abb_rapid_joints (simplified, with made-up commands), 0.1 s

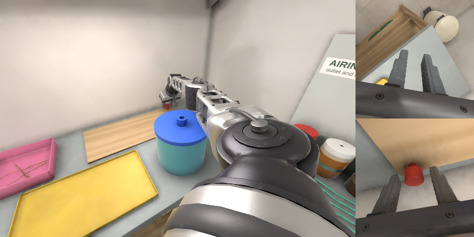R joints 73 58 -77 17 94 -51 -11, 502 -727 897, 42 -27 -87, 55 84 0, 46. L joints 103 64 -80 118 92 -100 -25, 411 273 1087, 24 5 -97, 95 19 24, 22. Torso joints 416. Base. Head -62 33. Camera 82 -78 1309, 40 -74 -55, -88 -47 0
T_ROB_R: MoveAbsJ [72.9,58.3,-77.1,17.4,94.5,-51.4,-10.8], v10, fine, tool0;
T_ROB_R: g_MoveTo 45.6;
T_ROB_L: MoveAbsJ [102.8,64.4,-80.3,118.1,92.2,-100.1,-25.1], v10, fine, tool0;
T_ROB_L: g_MoveTo 21.9;
Set_torso [415.9];
Set_base [0.0,0.0,0.0];
Set_head [-61.7,33.4];

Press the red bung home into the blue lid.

T_ROB_R: MoveAbsJ [73.0,58.5,-77.1,17.6,94.4,-51.5,-10.7], v10, fine, tool0;
